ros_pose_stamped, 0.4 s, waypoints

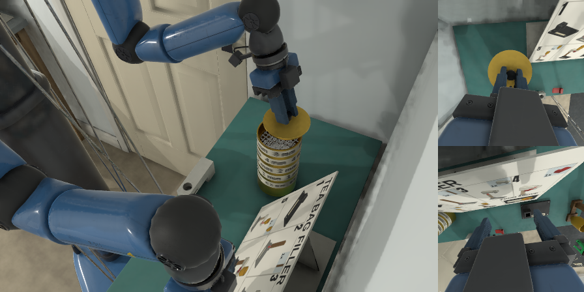R 522 -155 252, 0 0 -100, 0 -100 0, 94. L 475 244 252, 33 -9 -94, -26 -97 0, 20. Base. Camera 664 -269 826, -37 51 -78, 86 50 -9
right_pose: {position: {x: 0.5225, y: -0.1555, z: 0.2523}, orientation: {x: -1.000, y: 0.000, z: -0.001, w: 0.000}}
right_gripper: {position: 0.0940}
left_pose: {position: {x: 0.4748, y: 0.2438, z: 0.2523}, orientation: {x: 0.976, y: -0.130, z: 0.174, w: 0.021}}
left_gripper: {position: 0.0204}
base: {forward: 0.0000, left: 0.0000, turn_left: 0.000}

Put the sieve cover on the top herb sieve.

right_pose: {position: {x: 0.5231, y: -0.1552, z: 0.2520}, orientation: {x: -1.000, y: 0.000, z: -0.001, w: 0.000}}
left_pose: {position: {x: 0.4642, y: 0.2364, z: 0.2409}, orientation: {x: 0.976, y: -0.131, z: 0.173, w: 0.023}}
left_gripper: {position: 0.0000}
base: {forward: 0.0001, left: 0.0000, turn_left: 0.000}
